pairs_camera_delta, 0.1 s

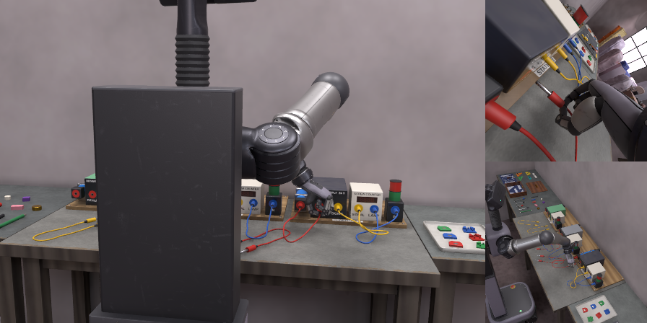R 224 160 1443, -1 98 21, 97 6 -23, 0, tips 14 31 90, 16 45 92, 6 38 52, -8 36 47. Base. Camera 469, 1 -98 -19

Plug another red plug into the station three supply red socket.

position x=+0 y=-1 z=+2 thumb thumb_x=+1 thumb_y=+5 thumb_z=-2 index index_x=+1 index_y=-6 index_z=-3 middle middle_x=+0 middle_y=+0 middle_z=+0 ring ring_x=+0 ring_y=+0 ring_z=+0 | base forward=+0 left=+0 turn_left=+0.0
